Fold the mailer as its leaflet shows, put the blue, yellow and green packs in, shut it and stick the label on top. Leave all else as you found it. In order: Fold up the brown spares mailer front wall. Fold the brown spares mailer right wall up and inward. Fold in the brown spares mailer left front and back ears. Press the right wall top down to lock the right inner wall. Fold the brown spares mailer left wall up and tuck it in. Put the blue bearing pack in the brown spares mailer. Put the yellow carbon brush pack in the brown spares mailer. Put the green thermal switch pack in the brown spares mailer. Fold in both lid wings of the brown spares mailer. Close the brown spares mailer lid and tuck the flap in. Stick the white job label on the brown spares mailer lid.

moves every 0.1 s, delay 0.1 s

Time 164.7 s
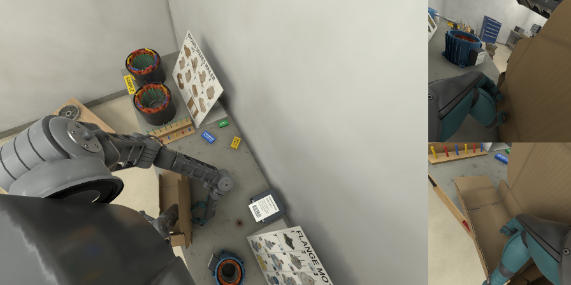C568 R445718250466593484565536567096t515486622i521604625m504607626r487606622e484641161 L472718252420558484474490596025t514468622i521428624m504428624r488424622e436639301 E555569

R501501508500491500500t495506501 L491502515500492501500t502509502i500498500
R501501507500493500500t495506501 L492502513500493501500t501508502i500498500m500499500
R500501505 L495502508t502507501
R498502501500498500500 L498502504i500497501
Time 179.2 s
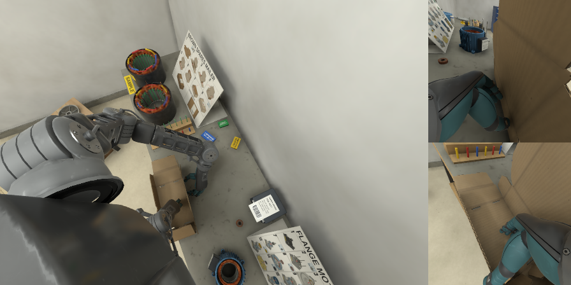C568 R442719252466591476553540575096t516492622i521604625m504609625r487606622e487642166 L465716282433574489465482592042t515482624i520424626m504424626r488424622e419628318 E555569

R503505495499492501500m498506499 L489501501500491500500i501501500
R503504496498494500500m498506499 L491501501500494501500
hold
R502506497497499502500
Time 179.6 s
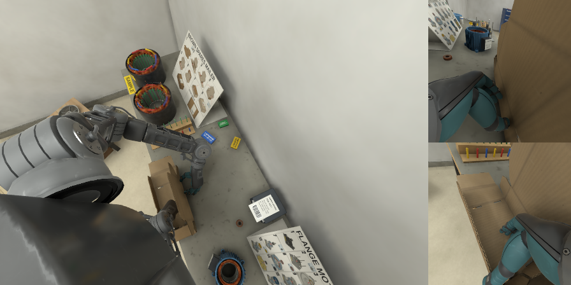C568 R443719251469591473545540580096t517491622i521604625m504608625r487606622e489643166 L461716283435574482456482588043t515482624i520424626m504424626r488424622e413625318 E555569

R501507497495500503500t498501500m498505499 L500500499
Rt497501501 L507499505i501502499
R500508496496500502500m498504500 L517498513501499500500
Rm499504501 L525492528507497497500i500501500
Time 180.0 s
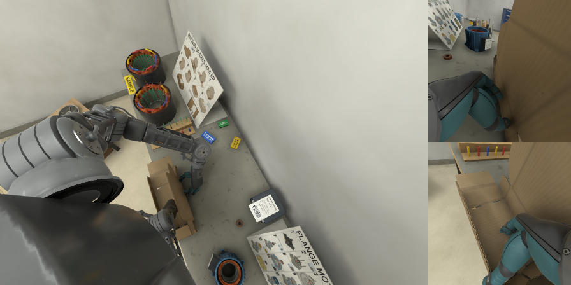C568 R443719251468590471544542579096t516491622i521604625m503609624r487606622e489643167 L461716283434573482456482588042t515482624i521425625m504424626r488424622e414626318 E555569

Rm499503501 L526485541514494495500i500499500
Rm499503501 L521481551520492494500
Rm500503501 L517482553521489494500i500499500
L504485550520486493500
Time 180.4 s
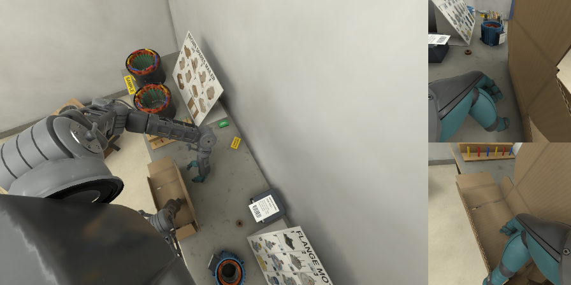C568 R443719252468590471544542580096t515489623i521604625m503608624r487606622e489643167 L471711299440579491448470580042t515482624i521425625m504424626r488424622e414621324 E555569

L489489548518483492500
Rm500503501 L477492544517481492500
L472494540516480492500
Rm501502502 L465495527513478493500
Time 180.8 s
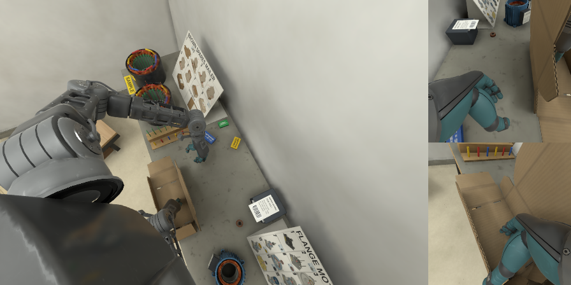C568 R443719252468590471544542580096t515489623i521604625m503607625r487606622e489643167 L469706320450586501429458556042t515482624i521424625m504424626r488424622e403608330 E555569

L457496513510477494500
L453497497506478495500
L453497486503479496500
Rm501502501 L457498482501481497500t500510500i500491500m500490499r500490500
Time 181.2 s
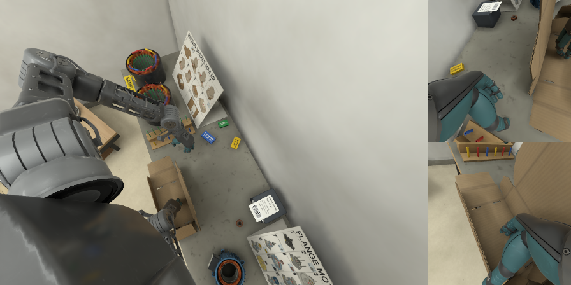C568 R443719252468590471544541580096t515489623i521604625m503607626r487606622e489643167 L454704326458591500412459525042t515482624i521424625m504424626r488424622e391586335 E555569

L467498485500485497500t500519500i500481500m500482500r500481500
L476499489500489498500m500483500r500484500
Rm501502501 L480499490500491499500r500490499
Rt498503500 L480499490500491499500t500504500
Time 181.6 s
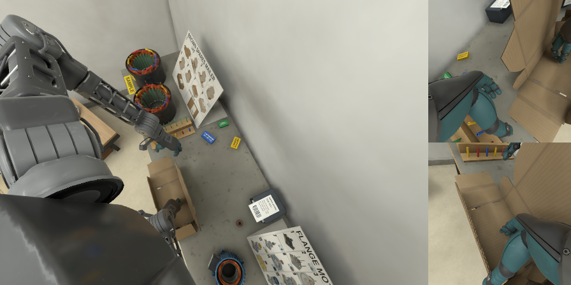C568 R443719252468590471545541580096t515489623i521604625m504607626r487606622e489643167 L439703320463592492407463505074t515497624i522408625m504409626r488408622e392572339 E555569

L480499490500491499500
Rt498503500 L480499487499491498500
Rm501501500 L480498479498492498500
L478497471497493498500
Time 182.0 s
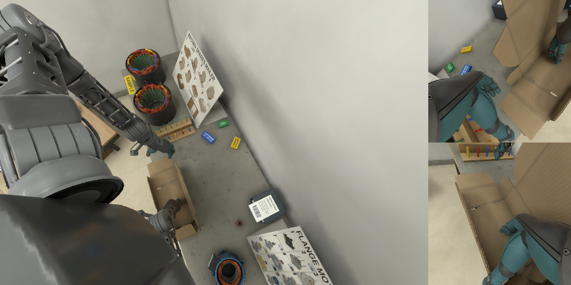C568 R443719252468590471545541580096t516490623i521604625m504607626r487606622e489643167 L431703316465593487407464494081t515501624i522406625m504406626r488405622e394568340 E555569

Rt498503501 L481496463496494498500
L489496452495497499500
Rt497504501m501500502 L500497441494500500500
L511500438494501501500
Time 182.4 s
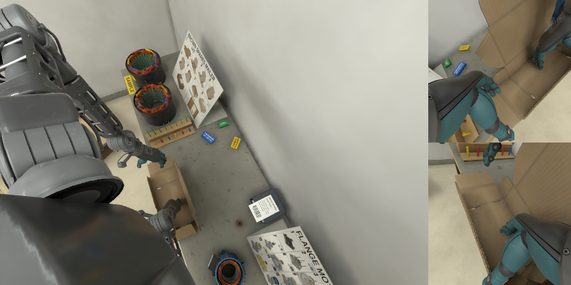C568 R443719252468590471545541579096t516489622i521604625m504607625r487606622e489643167 L424702301469593480407466489081t515501624i522406625m504406626r488405621e393568339 E555569

L518502442495501501500e489533486
L519503451497500502500
L515502464
L507501481499500501500
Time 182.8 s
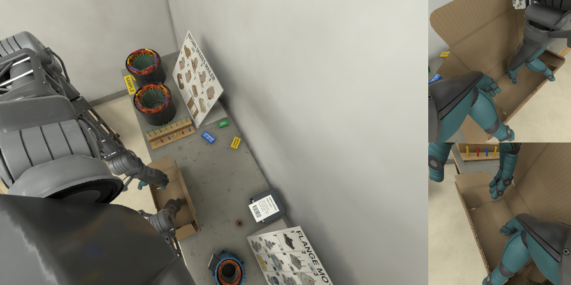C568 R443719252468590471545541579096t516489623i521604625m504607625r487606622e489643167 L429702277467591474407464492081t515501624i522406625m504406626r488405621e388580334 E555569

R499508495 L502500494
hold
Rm501500501
hold
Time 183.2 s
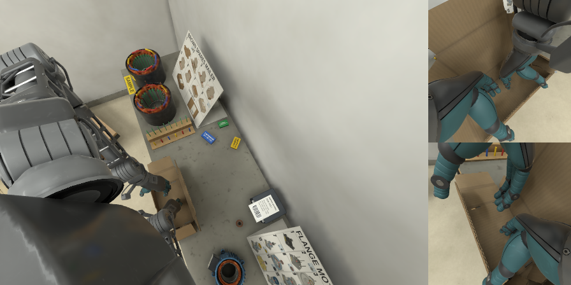C568 R443719252468590471545541579096t516489623i521604625m504607625r487606622e489643167 L431702272466590473407463492081t515501624i522406625m504406626r488405621e387584333 E555569

hold
Rm501499501
Rt497504500 L500501501
hold
Rm501499502 L501500500
hold
Rt496503501
hold
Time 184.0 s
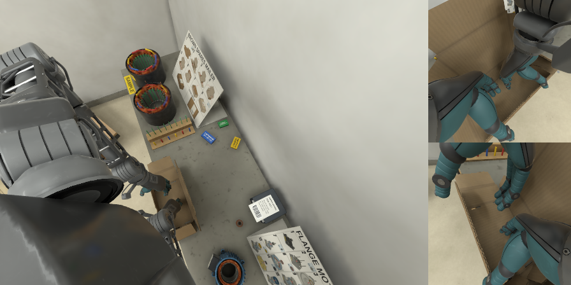C568 R443719252468590471545541579096t515489622i521604625m504607625r487606622e489643167 L431702273466590473407463492081t515501624i522406625m504406626r488405621e387584333 E555569

Rm501499502
hold
hold
Rm501499501
hold
Rt497504500
hold
hold
hold
hold
hold
hold
Rm501498502
hold
Rt497504501
hold
Rt497504501
hold
hold
hold
hold
hold
Rm501498501
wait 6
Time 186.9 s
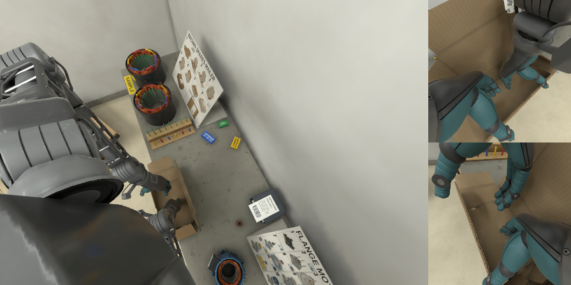C568 R443719252468590471545541579096t516489622i521604625m504606625r487606622e489643167 L431702273466590473407463492081t515501624i522406625m504406626r488405621e387584333 E555569

hold
hold
hold
hold
hold
Rm500498502
hold
hold
Rm501497502
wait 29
Rm502497502
hold
hold
hold
Rm501497502
hold
hold
hold
hold
hold
hold
hold
hold
hold
hold
hold
hold
hold
Rm500497502
hold
hold
hold
hold
L499511500500501500500
L498522501500502500500
L498531500500503500500
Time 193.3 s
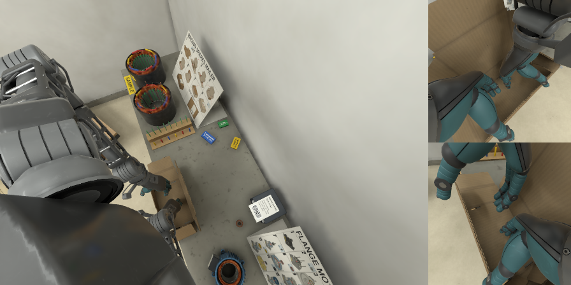C568 R443719252468590471545541579096t516489622i521604625m504606625r487606622e489643167 L431705273466590474407463493081t515501624i522406625m504406626r488405621e387585332 E555569

L499534501500503500500
Rm501497501 L501531501
L502524500
L501517500
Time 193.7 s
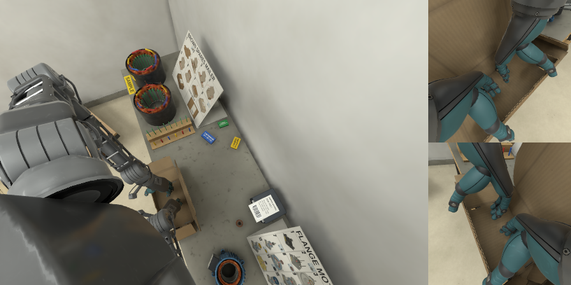C568 R443719252468590471545541579096t516489622i521604625m504606625r487606622e489643167 L431718274465590474407463496081t515501624i522406625m504406626r488405621e387594328 E555569

Rm501497502 L500512499
hold
R499507494 L498505499m500497500r499497501
R497503493 L497505499m499495500r499496501
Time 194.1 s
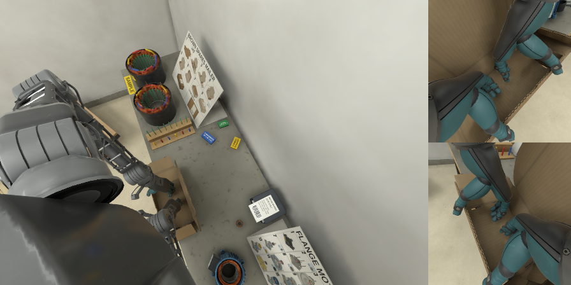C568 R443719252468590471545541579096t516489622i521604625m504606625r487606622e489643167 L431721274467591475407464495080t515502624i522406625m505409625r488408621e387598326 E555569

R494496491 Lr499495501
R494482487498498501500 Lt500499500m499494500r498494501
R496466484502497500500t500509503i500495501m500494500r500494500 Lm499494500r498493501
R499457476507495497500t502517502i500488501m499490499r500488500e512499468 Lm499494500r498493500
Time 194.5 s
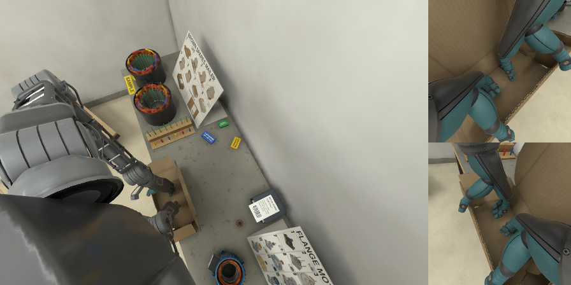C568 R441714248468590470543542580095t513493623i521604625m505604627r487606622e489643165 L431721274467591475406465495080t515502624i522406625m504407625r488408622e387598325 E555569

R503457469512492494500t502514501i500490500r500488500 Lt500499500m499494500r498492500
R506464466514489493500t501507499i500494499m500491499r500488500
R509473466513487493500t500506499i500493499m500489499r500488500 Lt500499500r498492500
R511482468512485492500t500510500i500490500m500489500r500488500 Lm500494500r498491500
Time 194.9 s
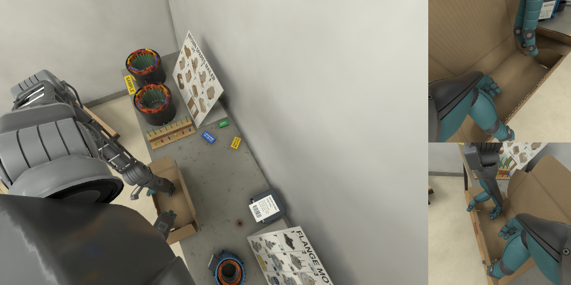C568 R443698237478596482536525590068t515508625i521591626m504591626r487590622e496642150 L431721274467591475406465495081t515501624i522406625m504406625r488407622e386597325 E555569

R513489469511484492500t500511500i500490500m500488500r500488500
R513494470510484493500t500510500i500489500m500488500r500488500e535491475 Lr498490500
R514496470510484493500t500508500i500489500m500488500r500488500e536489477 Lm500494500
R514498471510484493500t500509500i500488500m500488500r500488500e535487478 Lm500494501r497490499
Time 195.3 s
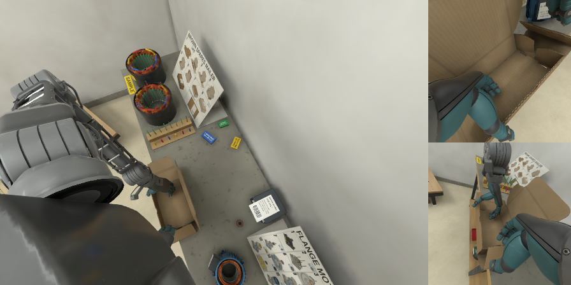C568 R448694225492599493516508598041t515520625i521577626m504576626r487575622e508638137 L431720274467591476406465495081t515501624i522406625m504405625r488407622e386597325 E555569

R514501471510484493500t500500499i500497500m500499500r500496500e534484478 Lr497489499
R515507473511484494500t501513497i500491498m500496499r500496500e533482480
R515511474512485495500t500504500i500494500m500496500e531481481 Lr497488499
R515514476513486496500t501509498i500493499m500495499e528482484
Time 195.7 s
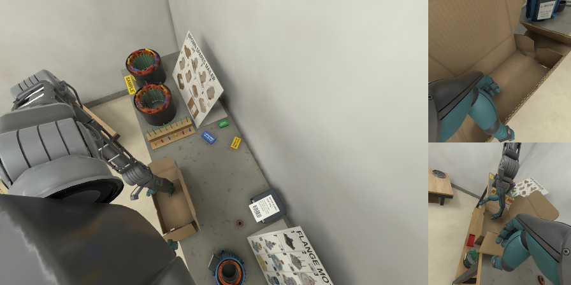C568 R454695214501600508493492599023t515530623i521567625m504569625r487567622e522632128 L431720274467591475406465495081t515501624i522406625m504405625r488407622e386597325 E555569

R513514479511488497500t502518494i500488497m500492498
R508509487507492499500t500502500i500498500m500499500 Lr497487499
R503504495t500505499i500496499m500498500 Lr497487498
R501501499500500500500t499488504i500507502m500502501
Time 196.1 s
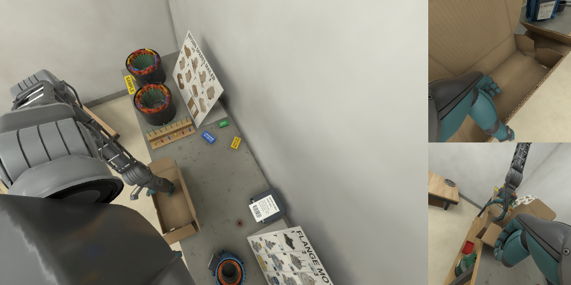C568 R458699207502598522479479595006t516540621i521559624m504563624r487565622e531626122 L431720274468591475406465495081t515501624i522406625m504405625r488406622e386597325 E555569

Ri500505501 Lt500499501r497487498
Lr497487498
Lm501495501r497486498
hold
R502499500 Lt500498500r496486498
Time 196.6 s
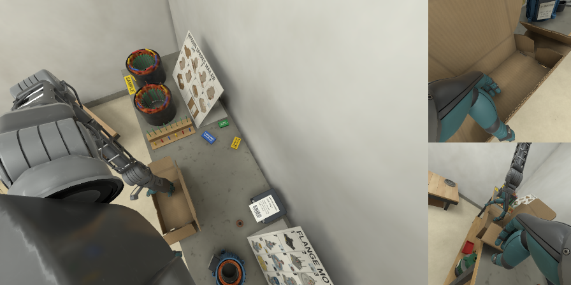C568 R458699207502598521479480596019t515530624i521564625m504564625r487565622e531626122 L431720274467591475406465495082t515502625i522406625m504404625r488406622e386597325 E555569

Lt500499500i499502500m500498501r498496499
Lt500496500i499505500m500501500r499505500
Lt500493501i500506501m500502500r500508500
Lt500495501i500503501
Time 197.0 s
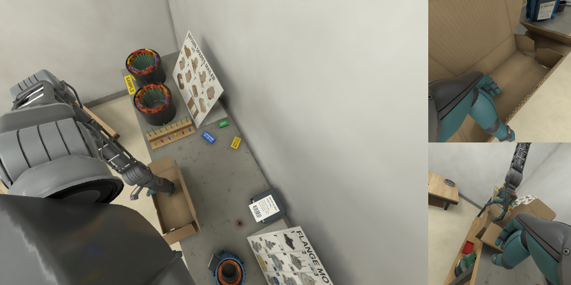C568 R458699207502598521479480596019t515530624i521564625m504564625r487565622e531626122 L432720274468591476406466495080t515502625i521408625m504406625r488405621e386597325 E555569

Lt500495500i500503500m500501500r500507501
R500507500501500500500 L496505499499500502500t500497500i500501500m500501501
R500519502503499501500 L496506499499500501500t500498500
R499530504505499502500 L495507499500499500500i500498500m500500501
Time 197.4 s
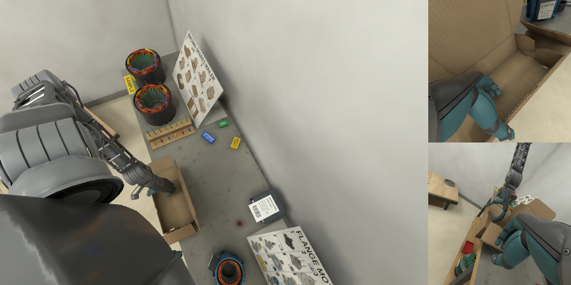C568 R458700208502598522479479596019t515530624i521564625m504564625r487565622e531626122 L432721274467591475406465495075t516500624i521412626m504408624r488413621e387598325 E555569

R499536505506499502500 L495508498500499499500t499499500
R498536507506500502500e492513516 L494508498500499498500
R497531510506500502500e492514519 L494508498500499499500
R495521514507501501500e492513518 L494508499
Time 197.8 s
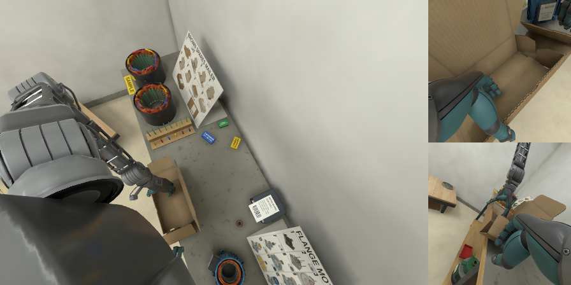C568 R458713210500596529479471593019t515530624i521564625m504564625r487565622e528630127 L432722274472593475405470494077t516502624i521411626m505409624r488414621e384598323 E555569

R495510516508501501500 L494508499499500502500
R496501517510501502500
R498495516512501503500 Lt499498501
R498493517514500503500m500502501
